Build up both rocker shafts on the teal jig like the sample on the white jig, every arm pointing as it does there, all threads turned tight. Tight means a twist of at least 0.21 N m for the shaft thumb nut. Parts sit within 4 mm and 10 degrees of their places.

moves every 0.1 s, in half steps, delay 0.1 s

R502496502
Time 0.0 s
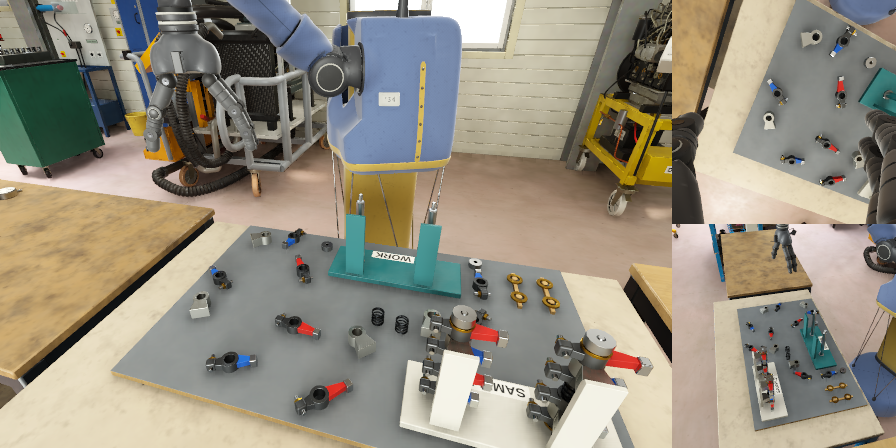C531 R441551413500600500600500509152t500408677i515590678m485590678e403442515

R502492502
R502482502e496490497
R504468503e496474497
R504454503e498462498
R503448505e500462498
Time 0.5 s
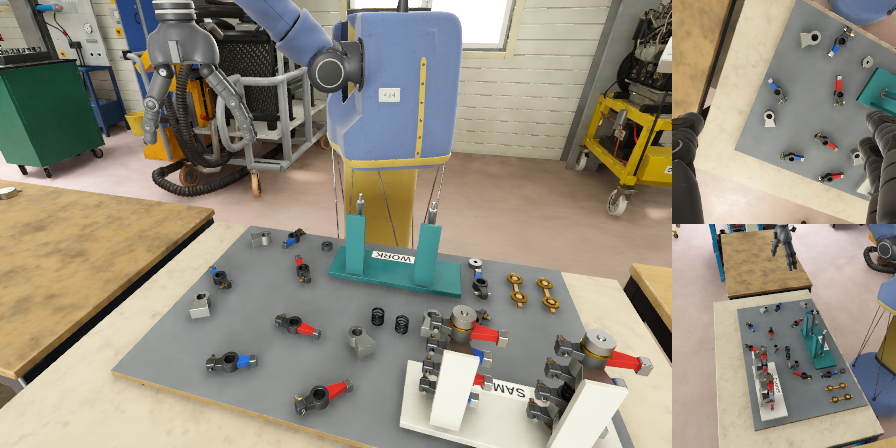C531 R441546413501600500600499509152t500408677i515590678m485590678e403439515

R502452502e498464498
R502460502e497466495
R502458502e497464495
R502458502e496464497
R504456503e496464497
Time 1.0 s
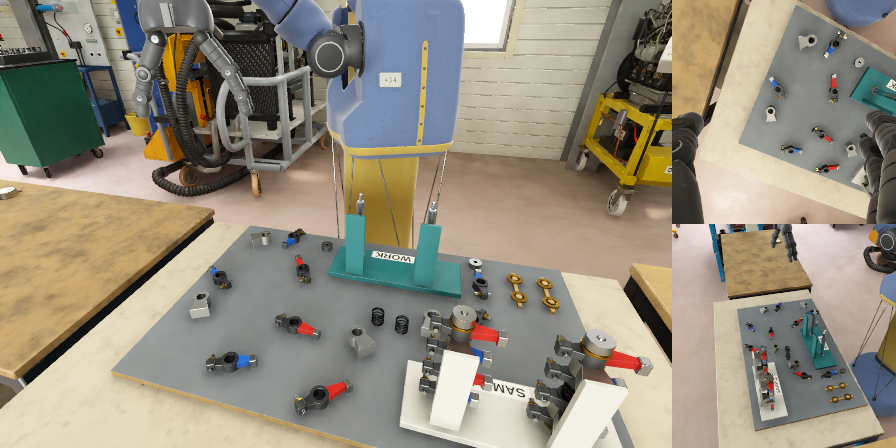C531 R440534413501600500600499509152t500408677i515590678m485590678e403427516

R503456505e496464497
R502456502e497464495
R502462502e495468495
R504472503e491472492
R504486503e493486493
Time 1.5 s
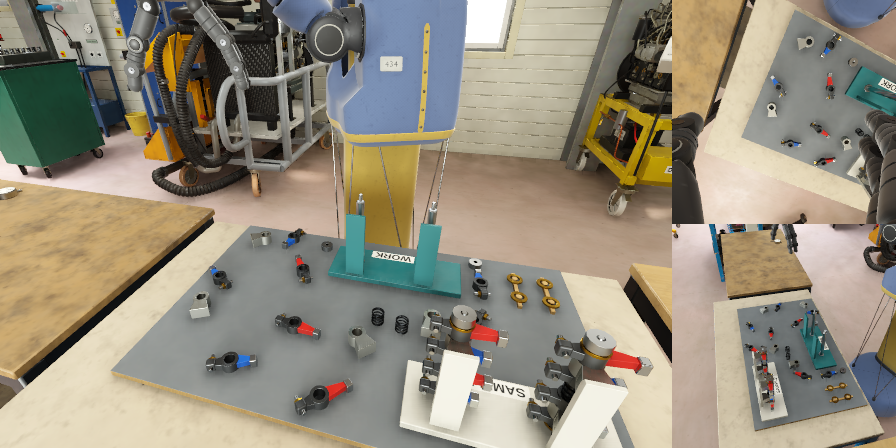C531 R440524413501600500600499509152t500408677i515590678m485590678e403416516

R502494502
hold
hold
hold
B499500499
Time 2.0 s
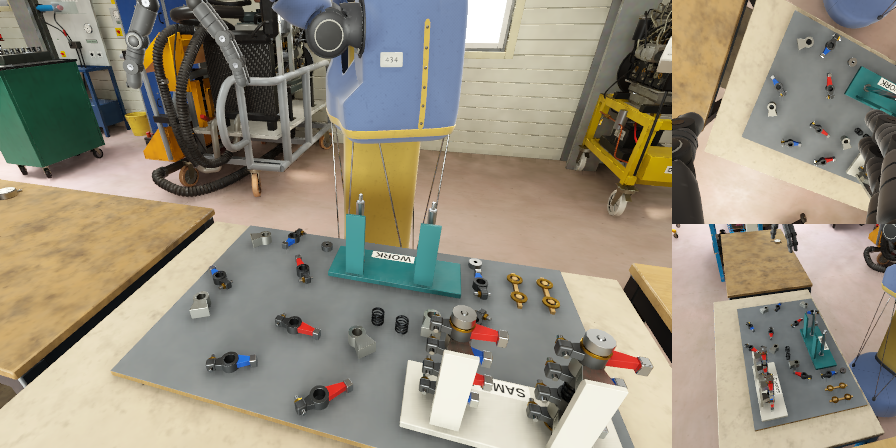C531 R440523413501600500600499509152t500408677i515590678m485590678e403414515

B493500491
B481500477
B474499468
B477499471
B488500485
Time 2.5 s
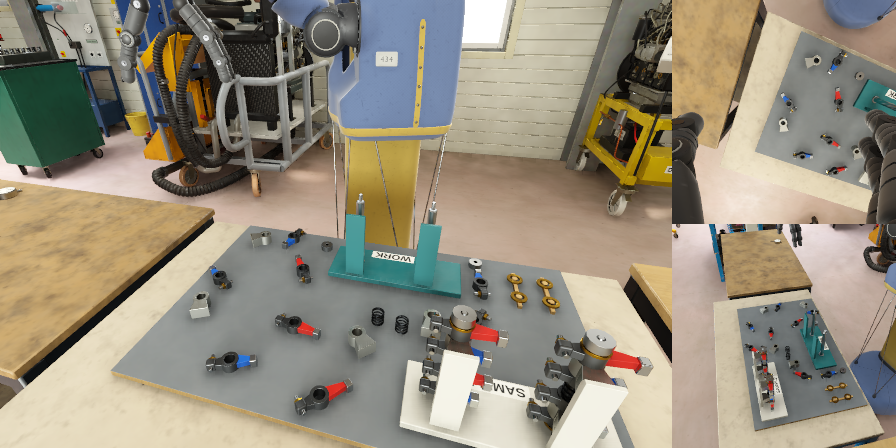C531 R428522431501600500600499502152t500408677i515590678m485590678e398414533

hold
hold
hold
hold
hold
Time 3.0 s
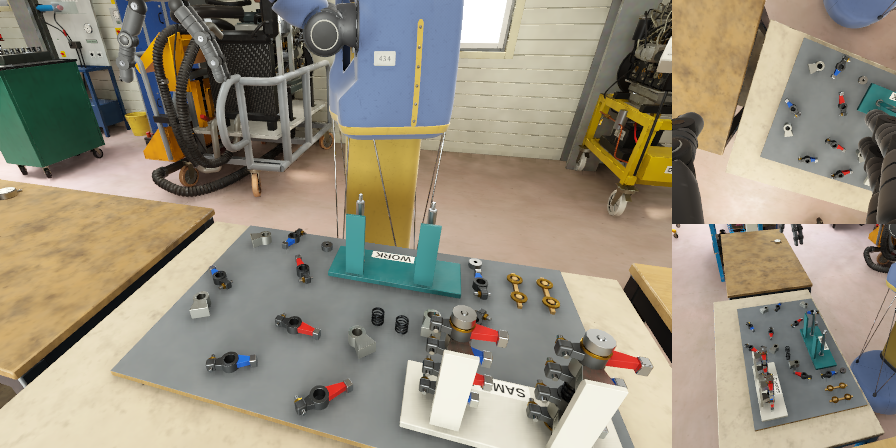C531 R426524432500600501600500501152t500408677i515590678m485590678e397414538

hold
hold
hold
hold
hold
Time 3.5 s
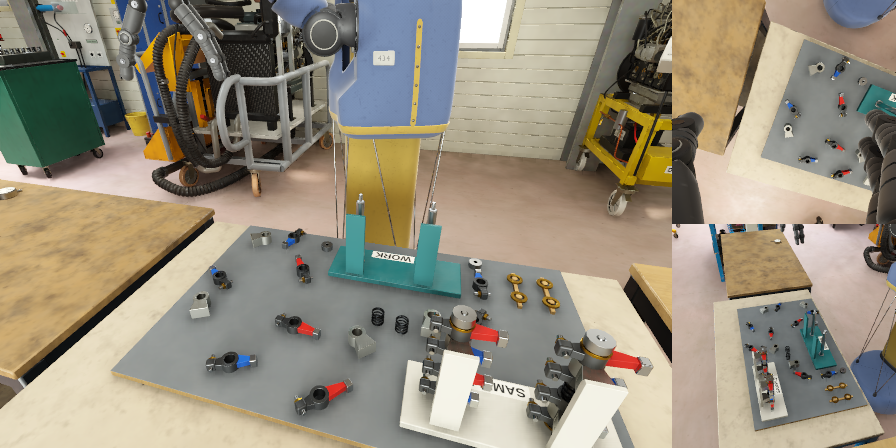C531 R426523433501600500600499501152t500408677i515590678m485590678e397414538

hold
hold
hold
hold
hold
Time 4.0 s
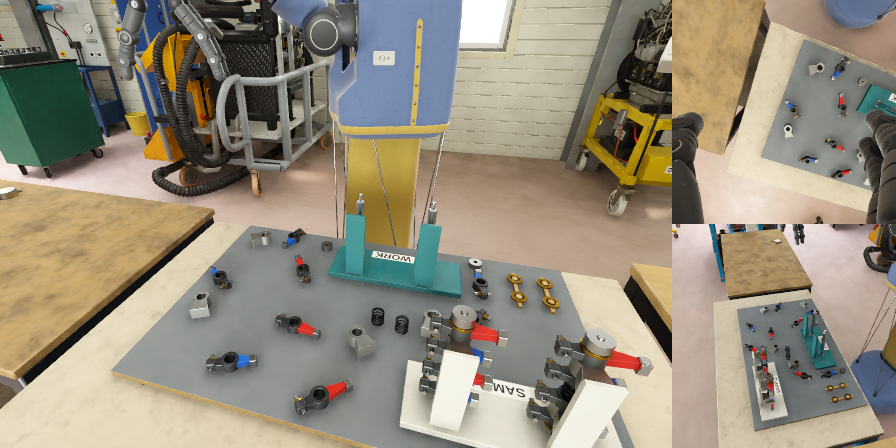C531 R426523433501600500600499501152t500408677i515590678m485590678e397414538

hold
hold
hold
R516500501488500486500t500504500i500496500m500496500
R527502497479502472500t500512500i500488500m500488500
R520504500474502465500e413588575
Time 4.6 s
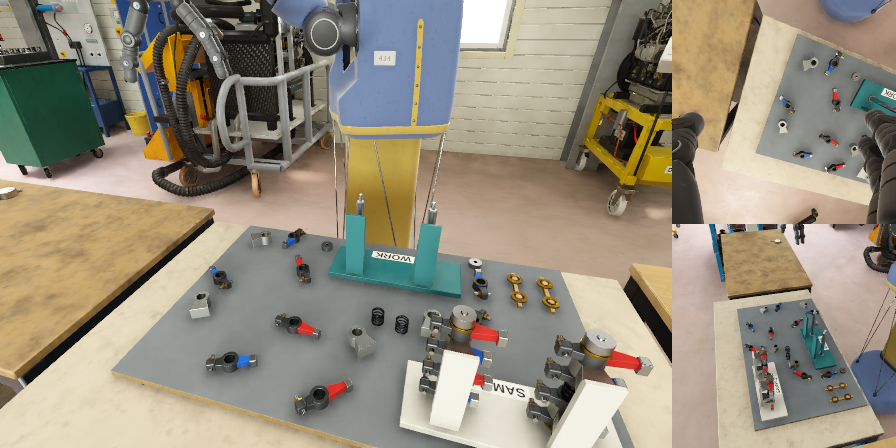C531 R428523433508600495600492501152t500410677i515588678m485588678e393417541

R518502499475502461500t500510499i500489499m500489499e427580584
R523500498475502461500t500508499i500490499m500490499e435582583
R523502498476500467500t500507500i500489500m500489500e444580573
R518502499479500472500t500506500i500488500m500488500e446588559
R514500499482502474500t500506500i500487500m500487500
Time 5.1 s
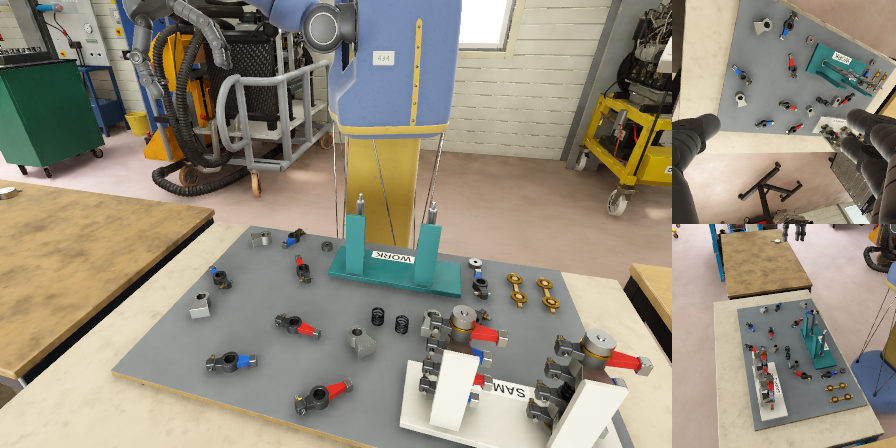C531 R434524431539588474592461505121t500426677i515569678m485569678e375438562

R512502500482502474500t500507500i500488500m500488500e447610545
R512502500482500474500t500508500i500488500m500488500e459592547
R529504495481500472500t500508500i500488500m500488500e470578541
R555508488478502467500t500509500i500488497m500488497e477568536
R568512484478502465500t500509500i500488492m500488492e481560525
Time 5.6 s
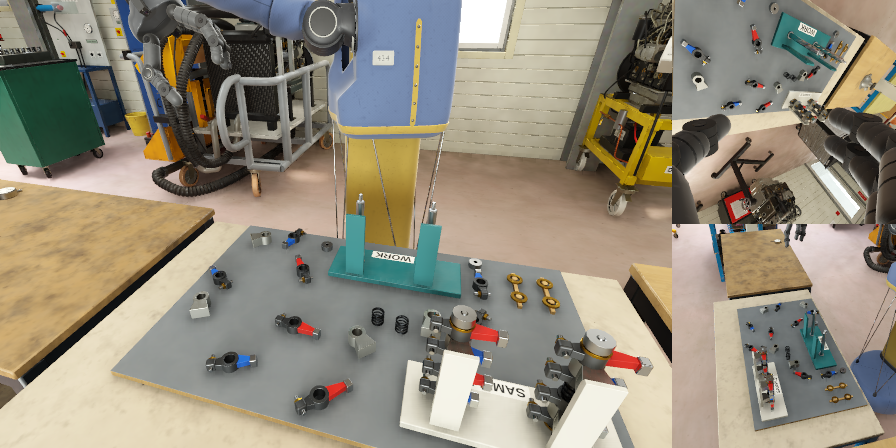C531 R440525430560570460579439512092t500437677i515551678m485551678e363462573

R577512482481502470500t500510500i500488487m500488487e481564505
R579512480486504477500t500510500i500488485m500488485e479576484
R581512479489504482500t500510498i500489489m500489489e478594467
R581510479492502486500t500512490i500496494m500496494e480596455
R579508480496502489500t500512485i500497498m500497498
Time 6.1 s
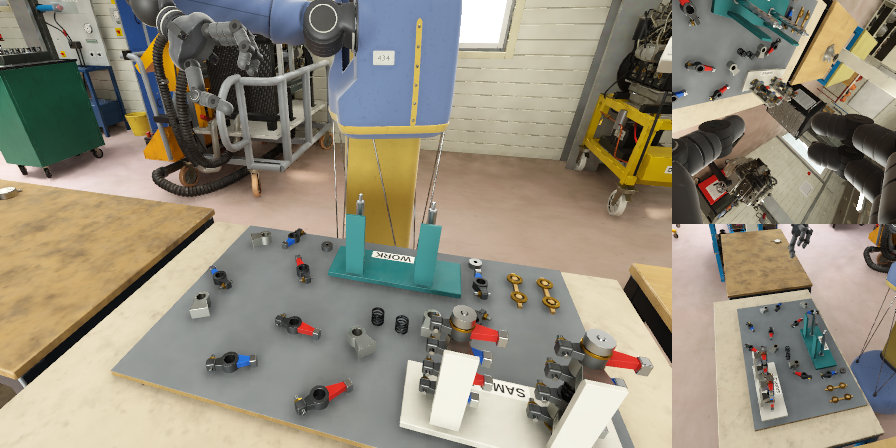C531 R461529424573548451563425520058t500451676i515532661m485532661e357482571

R575508482498502491500t500512485i500497500m500497500
R566506484t500511490
R558504486t500507497i500499500m500499500e500610435
R553504488502500500500t500501503i500496499m500496499e510594435
R559504487t500497501i500499500m500499500e516590428
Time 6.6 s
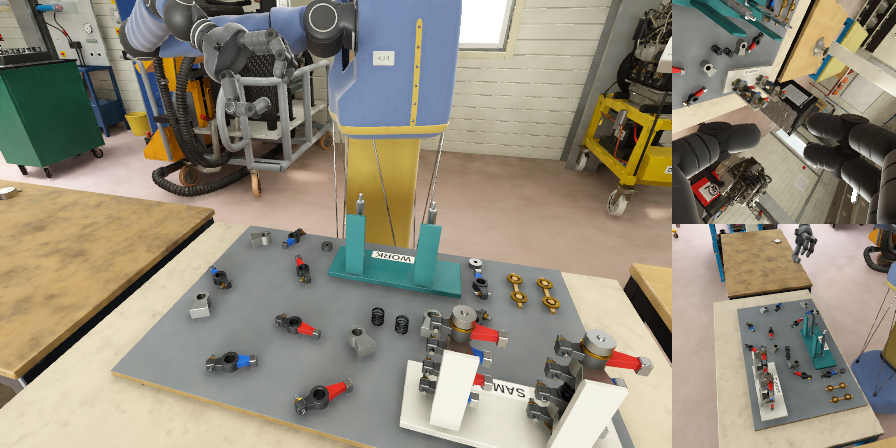C531 R478531419574544450559422520038t500468659i515529660m485529660e355514554

R564508484504502501500t500499498
R570506483504502501500t500503497
R577506482506502503500i500501500m500501500
R583510479507502505500
R592510477507502507500
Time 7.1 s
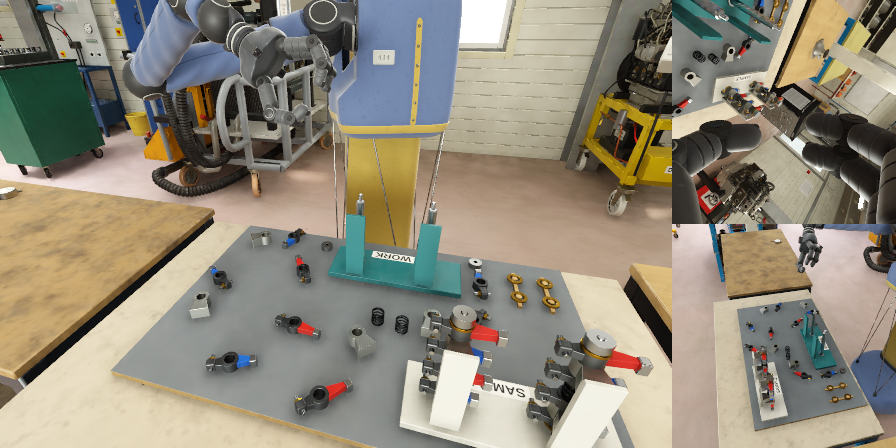C531 R498534414573547451561422516037t500469659i515528660m485528660e363539528

R596510477509502508500
R600512476510502510500
R603514475512502512500
R607514473513502515500
R607514473513504515500
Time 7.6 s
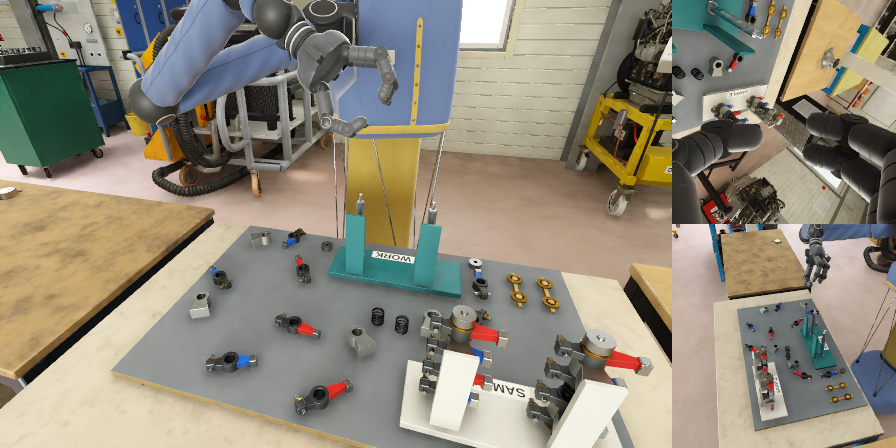C531 R524539407568557455567427508037t500469659i515529660m485529660e384548491

R611516472515504517500
R611520472517504519500
R609520474517504519500e610446393
R600520476515504519500e592422414
R594520477515502519500e585406427
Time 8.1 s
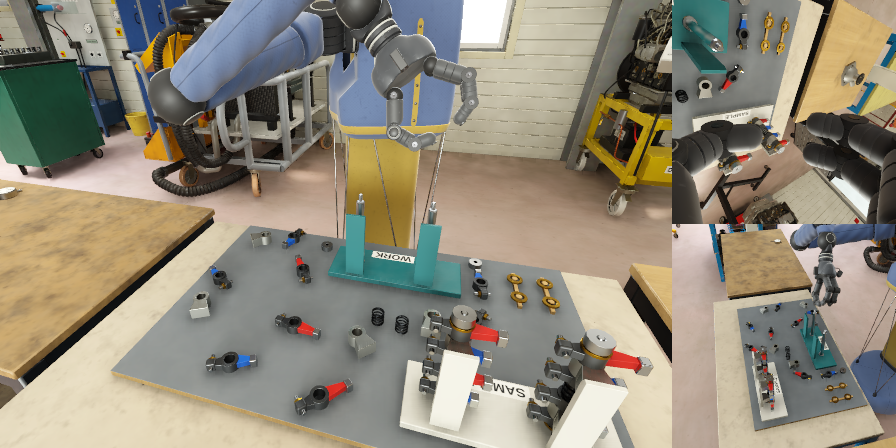C531 R554545399556574463579438496037t500470659i515529660m485529660e416539456

R596522475516502521500e595398430
R598526476516504521500e606398437
R603532475518504524500
R603538475519504526500
R598542478519506526500e635382462
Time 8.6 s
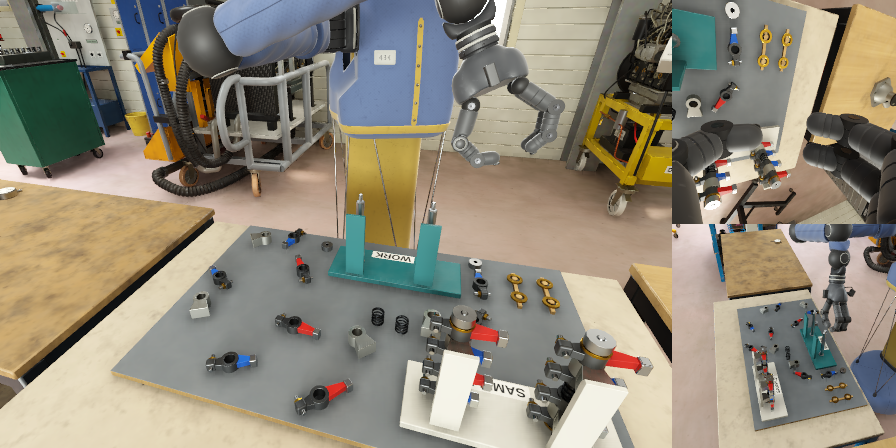C531 R581554392537590475590459485037t500470659i515529660m485529660e446511437

R583540479518506524500e630378478
R575538482518504524500e637398487
R566540484516504521500e640420494
R558546486514504521500e636436501
R551548487514504521500e640464504
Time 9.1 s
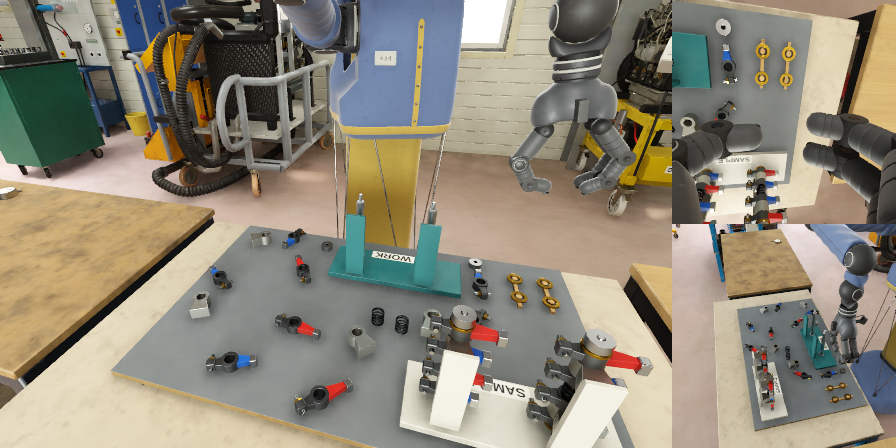C531 R601567386514599491596485475037t500470659i515529660m485529660e485482431

R549554489513504519500e639480508
R549580491510502514500e626486514
R540604493504500509500e601500513
R521614496e557534501
R506616501e519568487
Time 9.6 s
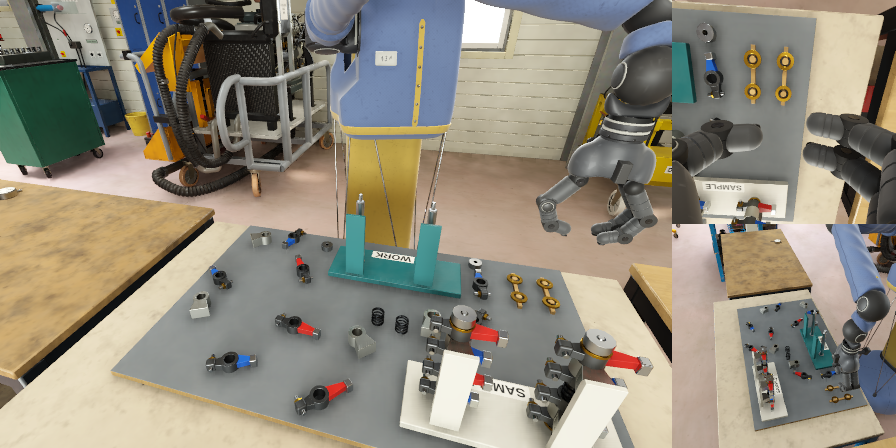C531 R612590383499600501596501472037t500470659i515529660m485529660e519475435

R499614504e505578485
R497602504e506568489
R501576504
R501546504
R502520502
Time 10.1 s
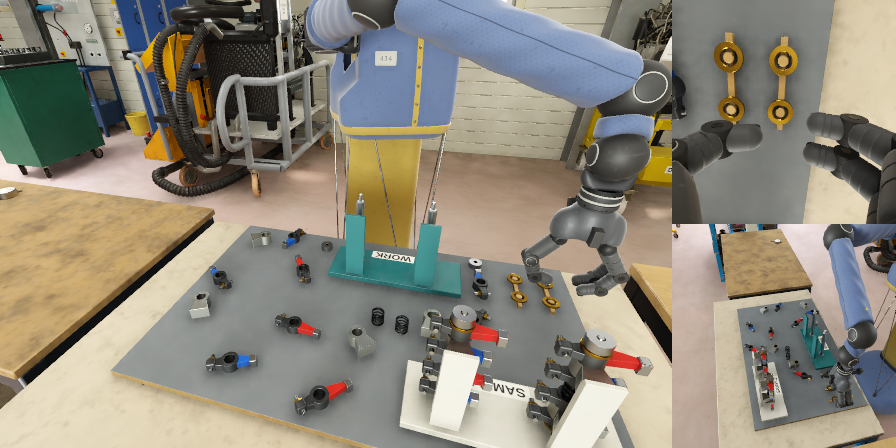C531 R613617383500600501596500472037t500470659i515529660m485529660e523491432

R501504504
hold
hold
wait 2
R502496502
R501494504
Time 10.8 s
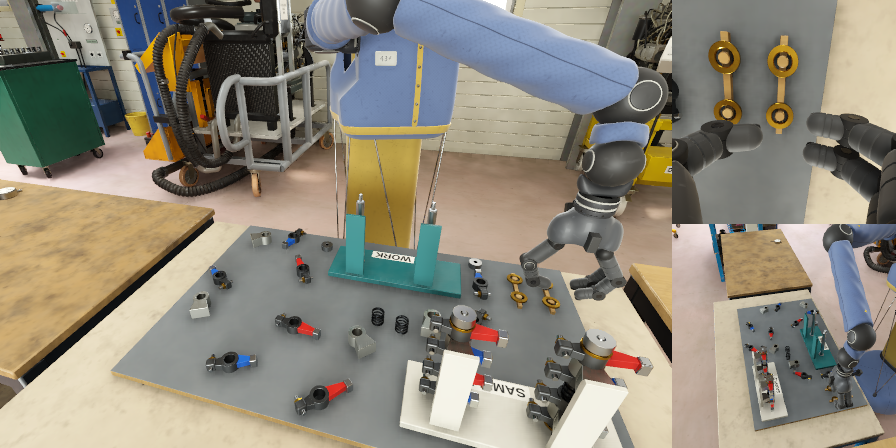C531 R613618383500600500596500473037t500470659i515529660m485529660e522493432

hold
R500498502
hold
hold
R499512506
R494532509500502500500
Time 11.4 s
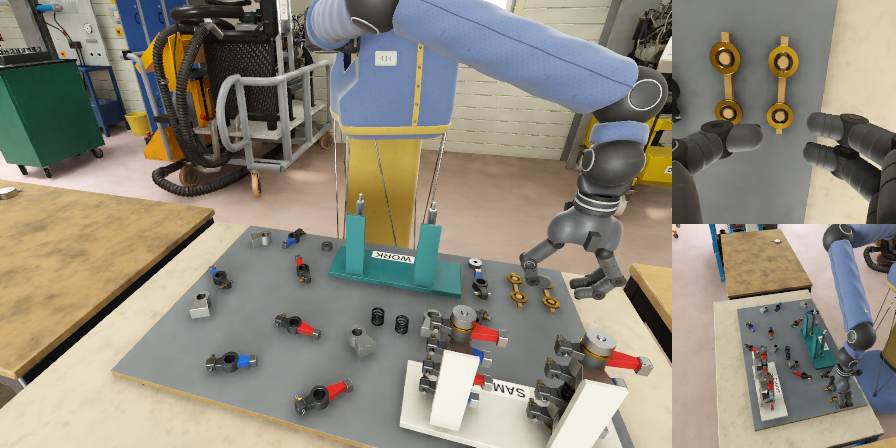C531 R612618383500600500596500473037t500470659i515529660m485529660e522493432

R494542509
R497538504
R502522502
R502506502
hold
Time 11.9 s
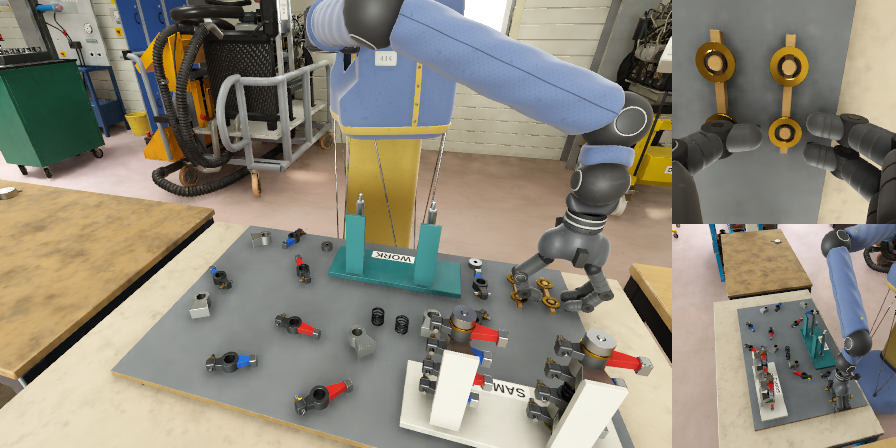C531 R611627384500600500596500472037t500470659i515529660m485529660e522499431

hold
Rt500501500i500498500m500498500
Rt500505500i500495500m500495500
hold
Ri500495500m500495500
Rt500503500i500495500m500495500
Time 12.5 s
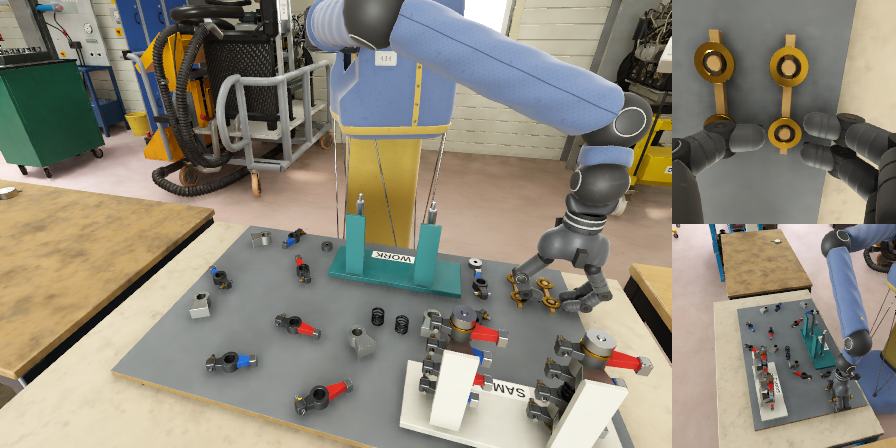C531 R611627384500600500596500472030t500473659i515525660m485525660e522499431

Ri500495500m500495500
Rt500503500i500495500m500495500
Rt500503500i500495500m500495500
Rt500499500i500499500m500499500
Rt500501498i500499499m500499499
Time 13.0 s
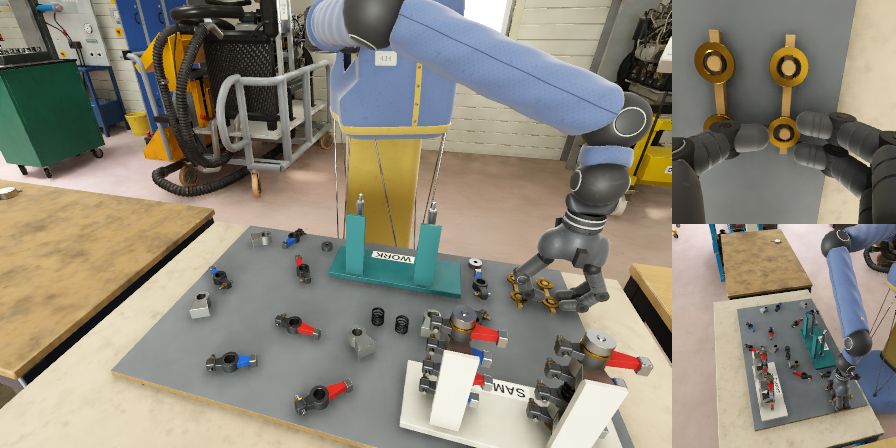C531 R611627384500600500596500472021t500476659i515519661m485519661e522499431

Rt500503497i500498498m500498498
Rt500503498
Rt500504499i500497499m500497499
hold
hold
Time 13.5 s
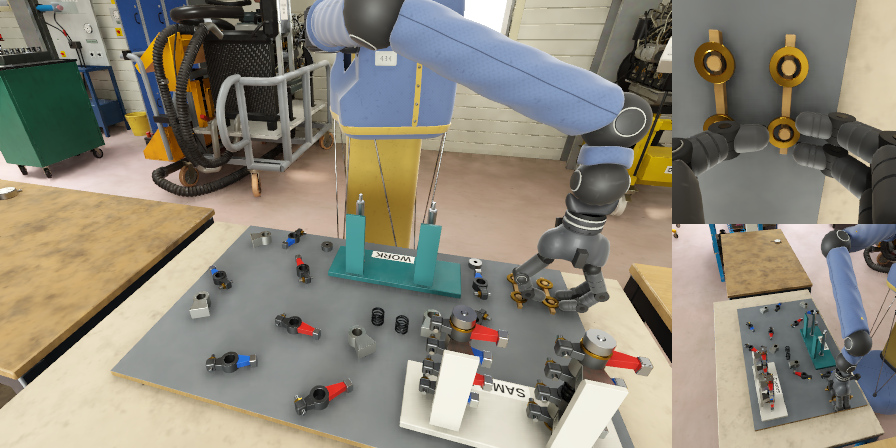C531 R611627384500600500596500472021t500475658i515519660m485519660e522499431

R502488502
R502478502
R500470502e502480502
R497460504
R491434506
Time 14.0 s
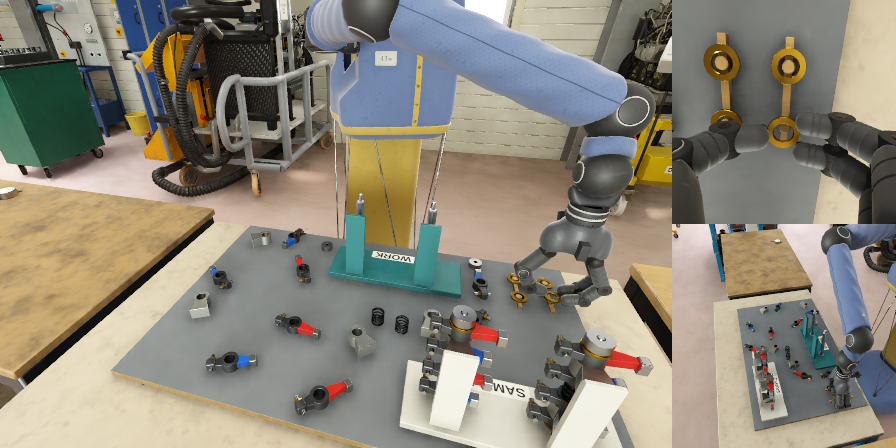C531 R611622384500600500596500472021t500476659i515519660m485519660e521496431

R478410510
R458396518
R440394525e428426507
R423402532
R414410537
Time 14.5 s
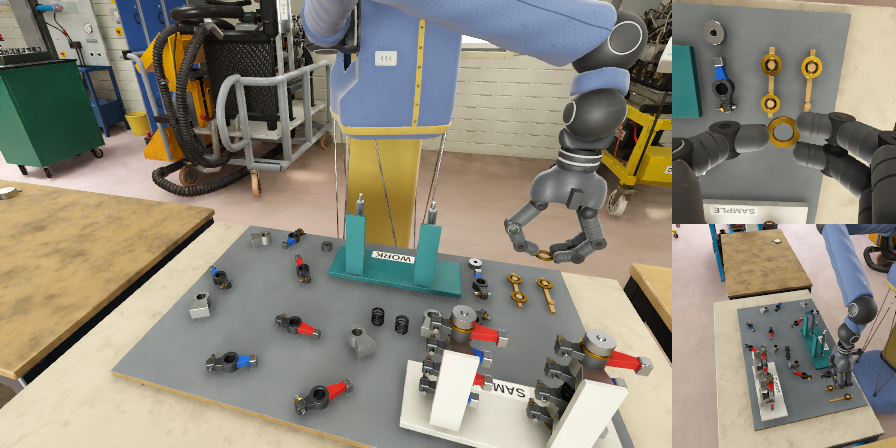C531 R600598389500600499596499472021t500476659i515519660m485519660e508480432

R405426539
R398436542e397454519
R394446543e394458525
R392456545e393464529
R394472545e405452537
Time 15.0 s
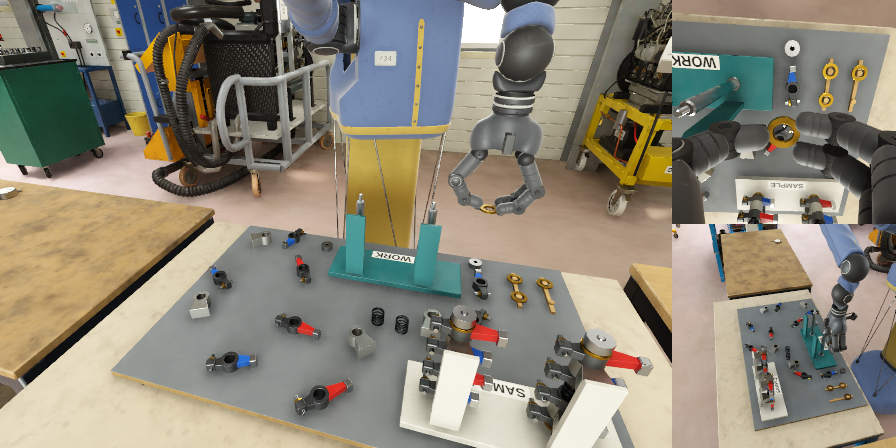C531 R572580399501600499596499472021t500476659i515519660m485519660e477464437

R402488543e418458535
R433508532e441490519
R464520518
R487518506
hold
